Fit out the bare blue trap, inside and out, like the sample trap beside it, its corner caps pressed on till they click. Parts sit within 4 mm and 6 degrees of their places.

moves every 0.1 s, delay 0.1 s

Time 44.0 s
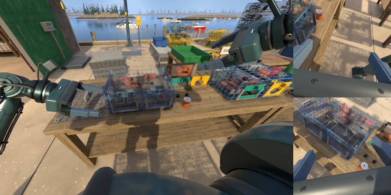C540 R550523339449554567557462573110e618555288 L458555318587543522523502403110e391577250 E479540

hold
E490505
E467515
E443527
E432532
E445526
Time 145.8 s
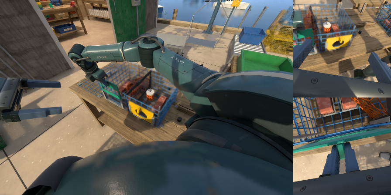C548 R438597365514596523585500448012e504534338 L433551304577543547551502414110e389574219 E462548

R500528500
R500528500
R500526500
R500520499
R500513499
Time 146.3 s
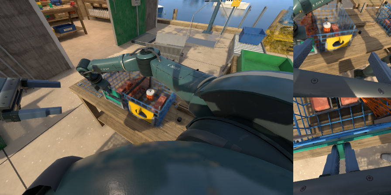C548 R438612365514596523585500448012e502542336 L433551304577543547551502414110e389574219 E462548

R500507500
hold
R500500500500501500500
hold
hold
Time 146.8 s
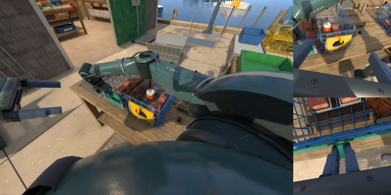C548 R438616365514596523585500447012e501544336 L433551304577543547551502414110e389574219 E462548

R500500500500500500517
hold
hold
hold
hold
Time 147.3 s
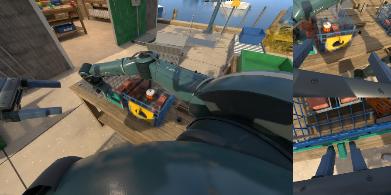C548 R438616365514596523585500447029e501544336 L433551304577543547551502414110e389574219 E462548

hold
R500489500
R500477500
R502463502
R505455504500500500518
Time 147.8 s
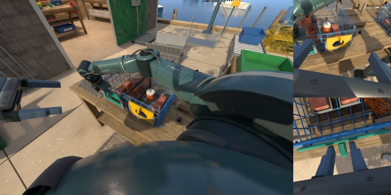C548 R438611365514596523585500447029e502542336 L433551304577543547551502414110e389574219 E462548

R511452510
R518455517501500499500
R527463526502500498500
R534472532
R538483537502500499500
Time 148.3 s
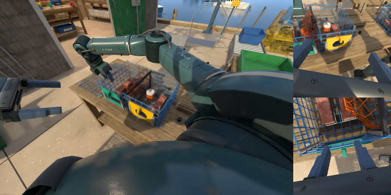C548 R446587372515596525585500447047e511529342 L433551304577543547551502414110e389574219 E462548

R541490539503500498500
R542497539502499498500
R542500540502499498500
R542504540503500498500e522499505
R540508538503500498500
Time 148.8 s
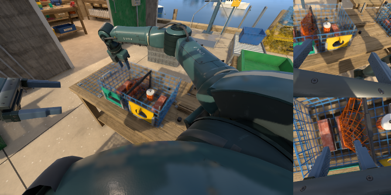C548 R468582394518594528585499448047e527527346 L433551304577543547551502414110e389574219 E462548

R534511533
R527516526502500499500
R517517516
R508516507
R503509503
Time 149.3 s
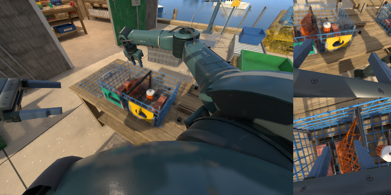C548 R485589410520593531585499448047e534530348 L433551304577543547551502414110e389574219 E462548

hold
hold
hold
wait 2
B504502500
B512505500
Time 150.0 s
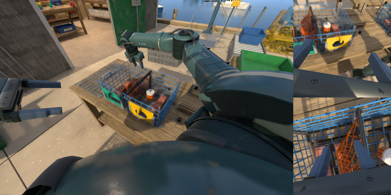C548 R486592410520593532585500448047e534531348 L433551304577543547551502414110e389574219 E462548

B522508500
B532511500
B540514501
B546517501
R499500500 B552520500
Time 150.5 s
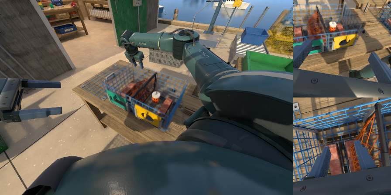C548 R486591410520593532585500448047e534531348 L433551304577543547551502414110e389574219 E462548

B557521500
B560522500
B562523501
B562523501
B562523501
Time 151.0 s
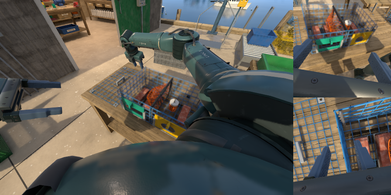C548 R486591410520593532585500448047e534531348 L433551304577543547551502414110e389574219 E462548

B560522500
B557521500
B552520500
B546517500
B539514500
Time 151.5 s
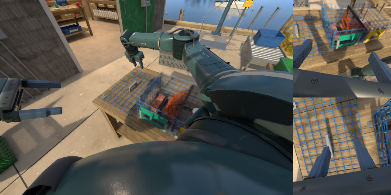C548 R486592410520593532585500448047e535531347 L433551304577543547551501414110e389574218 E462548

B532512501
B524509501
B515505500
hold
hold
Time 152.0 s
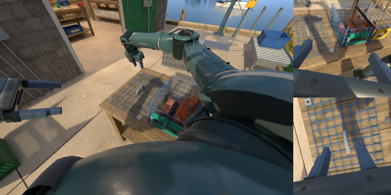C548 R486592410520593532585499448047e535531348 L433552304577543547551501414110e390574219 E462548

hold
hold
hold
hold
hold
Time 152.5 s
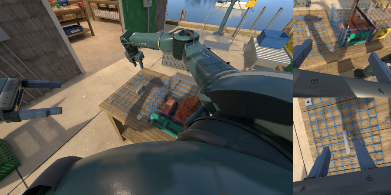C548 R486592410520593532585500448047e534531348 L433551304577543547551502414110e389574219 E462548

hold
R500504500e500504500 L500504500e500504500
R500510500e500510500 L500510500e500510500
R500517500e500517500 L500516500e500516500
R500522500e500520500 L500522500e500520499
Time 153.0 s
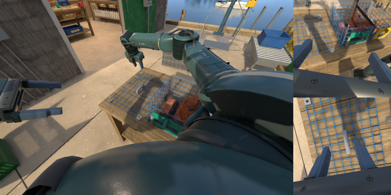C548 R486592410520593532585500448047e534530348 L433552304577543547551502414110e389573219 E462548

R500526500e499523500 L500527500e501524498
R499525500e499523500 L500525500e501523499
R500522500e500522500 L500521500e500521500
R500519500e500520500 L500519500e500520501
R500519500e500520500 L500519500e500520501
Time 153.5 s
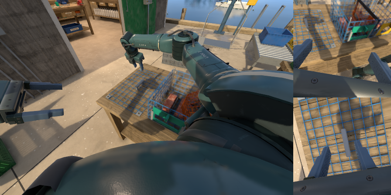C548 R486593410520593532585500448047e534531348 L433553303577543547551502414110e390574218 E462548

R500520500e500520500 L500521500e500520500
R500520500e500520500 L500520500e500520500
R500520500e500520500 L500520500e500520500
R500520500e500520500 L500519500e500520501
R500520500e500520500 L500520500e500520500
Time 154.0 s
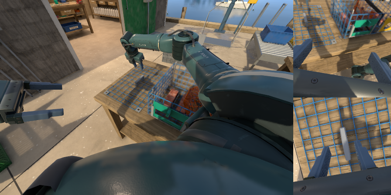C548 R486593410520593532585500448047e534531348 L433553304577543547551502414110e390574218 E462548

R500517500e500519500 L500517500e499518501
R500511500e501515500 L500512500e498515503
R500504500
hold
hold
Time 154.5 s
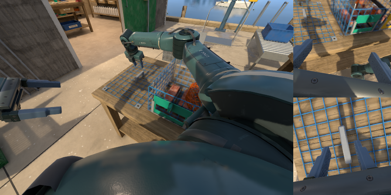C548 R486591410520593532585500448047e534531348 L433551304577543547551502414110e389574219 E462548

hold
hold
R501512501
R502523501
R502530501
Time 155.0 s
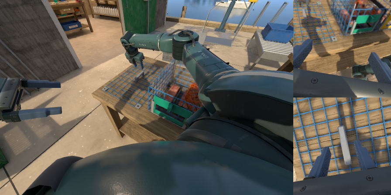C548 R486595411520593532585500448047e534532348 L433551304577543547551502414110e389574219 E462548

R502531501500501500500
R501528501
R500523500
R500517500
R500512500
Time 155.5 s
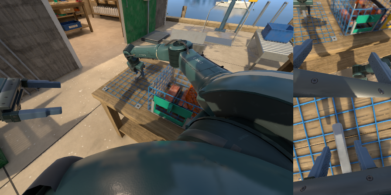C548 R487609411520593531585500447047e532539347 L433551304577543547551502414110e389574219 E462548

R500506500
hold
hold
R500500500500500500462
hold
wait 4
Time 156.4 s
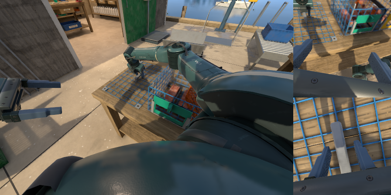C548 R487611411520593531585500447041e531541347 L433551304577543547551502414110e389574219 E462548

hold
hold
hold
hold
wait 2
R500489500
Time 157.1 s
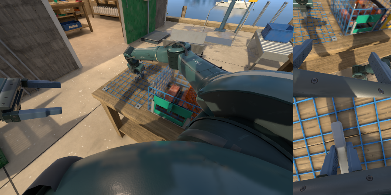C548 R487611411520593531585500447018e531541347 L433551304577543547551502414110e389574219 E462548

R500476500
R499460500
R499449499
R500443500
R500443500
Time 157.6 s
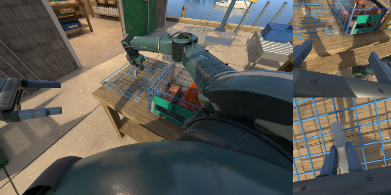C548 R487593411520593531585499447018e534534348 L433551303577543547551502414110e389574219 E462548

R500444499500499500500
R501444498500497500500
R502445495500492500500
R503448492500487500500
R503457490501483500500
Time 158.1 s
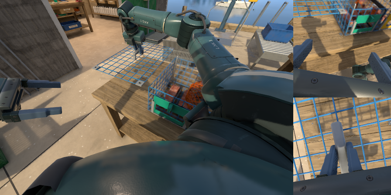C548 R487563409517593533589499455018e537520347 L433551303577543547551502414110e389574219 E462548

R504467489501481500500
R505476488500480500500
R505482487499480500500
R504486487500481500500e523495496
R504489487500481500500
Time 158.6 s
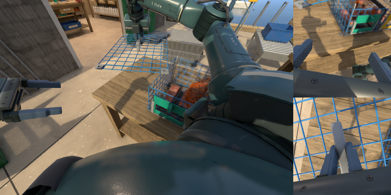C548 R490548403504593537600499492018e550515346 L433551303577543547551502414110e389574219 E462548

R504491487500480500500
R505493487500480500500
R505495487500480500500
R504496487500481500500
R504496486500481500500
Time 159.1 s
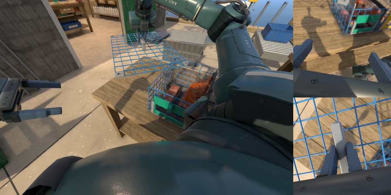C548 R492545396489593535595499531018e561515343 L433551303577543547551502414110e389574219 E462548

R505497486500480500500
R505497486500480500500
R505498486500481500500
R505499486500481500500
R506501486500481500500
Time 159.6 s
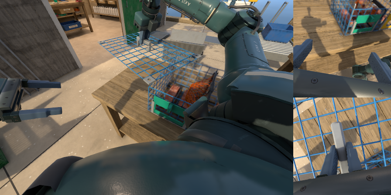C548 R495544388476593528576500565018e571518341 L433551303577543547551502414110e389574219 E462548

R505502486500482500500
R504504488500485500500
R503507492500489500500
R502508495499493500500
R502505497
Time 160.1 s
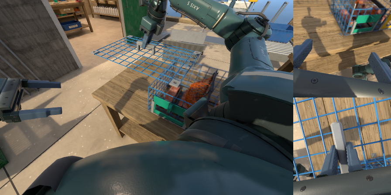C548 R497547382469593520554500584018e577521339 L433551303577543547551502414110e389574219 E462548

hold
R500498499501500500500
hold
hold
B499500500
R500499500 B494498500
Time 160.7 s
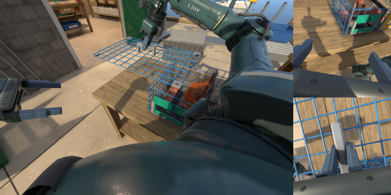C548 R497548382469593519552500585018e578522338 L433551303577543547551502414110e389574219 E462548

B486495500
B476491499
B466487499
B457484499
B450482499
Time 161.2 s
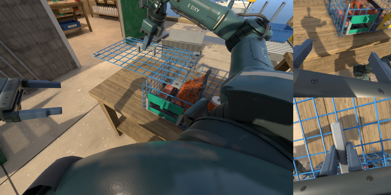C548 R497549382469593519553500585018e578522338 L433552303577543547551501414110e389574218 E462548

B445480499
B441478499
B439478499
B439478499
B440478499
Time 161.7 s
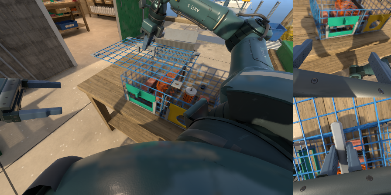C548 R497549382469593519553500585018e578522338 L433551303577543547551502414110e389574218 E462548

B443479499
B447481499
B454483499
B461485499
B470489499
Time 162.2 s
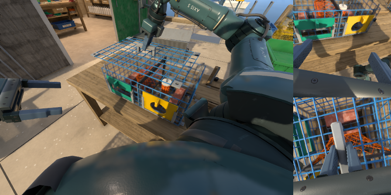C548 R497548382469593520553500585018e578522339 L433551304577543547551502414110e389574219 E462548

B479493500
B489496500
hold
hold
hold
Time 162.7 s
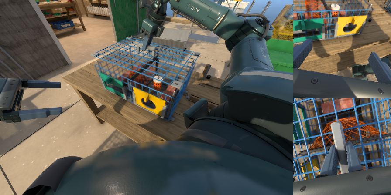C548 R497549382469593520553500585018e578522338 L433551303577543547551502414110e389574219 E462548

hold
hold
hold
R500495499
R500494499
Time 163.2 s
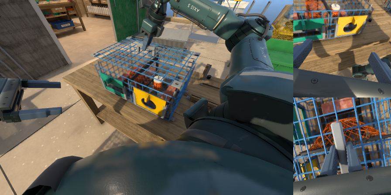C548 R497549382469593519553500585018e578522338 L433551303577543547551502414110e389574219 E462548

R500502499500499500500
R500513499
R501516500
R501512500
R501506499
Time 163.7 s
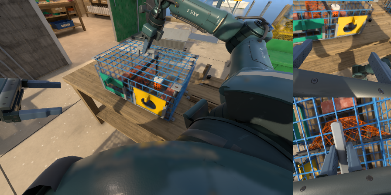C548 R497553381469593519552500586018e579523338 L433551303577543547551502414110e389574218 E462548

R500501499
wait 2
R500499500
R500501500
R500503500
R500504500
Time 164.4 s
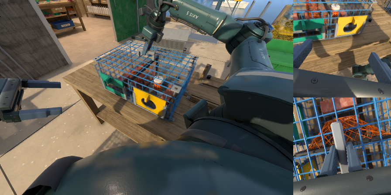C548 R497555381469593519552500586018e579524338 L433551303577543547551502414110e389574219 E462548

R500504500
R500504500
R500504500
R500504499
R500505499
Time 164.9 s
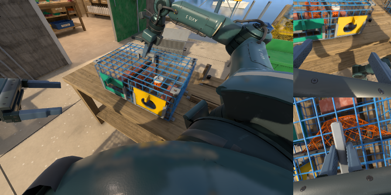C548 R497558382469593519552500586018e579525338 L433551303577543547551502414110e389574219 E462548

R500505500
R500504500
R500503500
R500503500
hold
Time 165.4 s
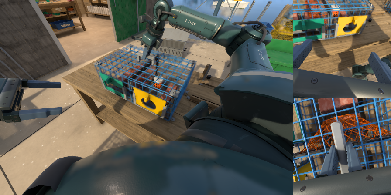C548 R497561381469593519552500586018e580526338 L433551303577543547551502414110e389574219 E462548

hold
hold
R501500499500500500518
hold
hold
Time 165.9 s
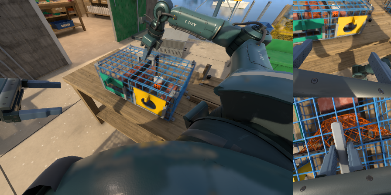C548 R497561381469593519552500586025e580526338 L433551304577543547551502414110e389574219 E462548

R500500500
hold
hold
R500488500
R501476500
R506473501501502501500
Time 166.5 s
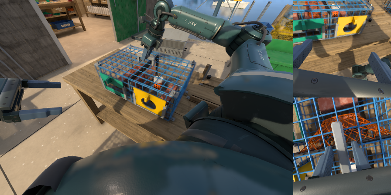C548 R497559381469593519552500586036e580526338 L433551303577543547551502414110e389574219 E462548

R515477504501503501500
R532484509501506502500
R547493513502509504512
R556500515503510505500
R559505516504511504500
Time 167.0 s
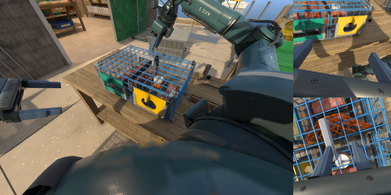C548 R511549385467591524559500580041e587526333 L433551304577543547551502414110e389574219 E462548

R560508517504511504500
R561510517504511504500
R561511516504511503500
R560512516504511503500e520511473
R560513517505512503500e517512475 Le500502502
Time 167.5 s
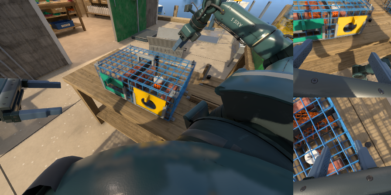C548 R543553394466586538575500566048e604532317 L433551303577543547551502414110e389574219 E462548

R560515517505512503500e513511477
R559515516505511503500
R560516516504511503500
R560517516504511502500
R559518515505511502500
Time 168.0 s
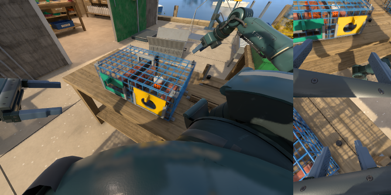C548 R577561404471580552587500549048e611536305 L433551304577543547551502414110e389574219 E462548

R558520515506511502500e503506493
R558522515505511502500e500508498
R556526515505510501500
R552530514505510501500
R541533511504508501500
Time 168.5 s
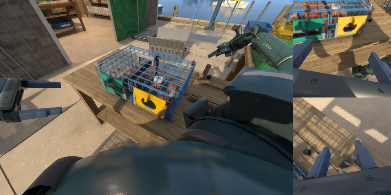C548 R609573412479574564595500531048e612539303 L433551303577543547551502414110e389574219 E462548

R527535508503505500500
R513540504
R503542502500501500500
R500534500500501500500e496509506
R500523500
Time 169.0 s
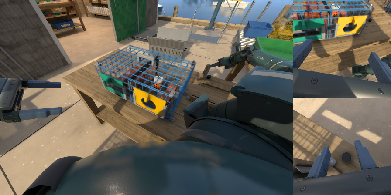C548 R622594416484571568597500522048e609541308 L433551303577543547551502414110e389574219 E462548

R500512500
hold
R499500500
hold
hold
hold
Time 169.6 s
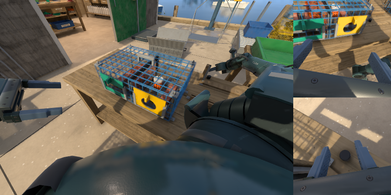C548 R622601416484571569598500522048e608543309 L433552304577543547551502414110e389574219 E462548

hold
R499500500
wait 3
R500509500
R500516499
R499515500
